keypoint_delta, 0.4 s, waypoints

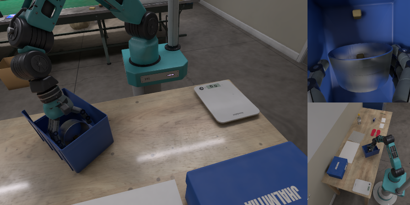R -281 450 386, 24 95 -20, -63 0 -78, 95, tips 0 -56 121, 19 54 123, 0 54 123, -19 54 123. Camera 1360, -3 66 75, 100 5 0

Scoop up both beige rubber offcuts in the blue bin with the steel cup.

R497500497496500500508500503t500503500i500497500m500496500r500497500
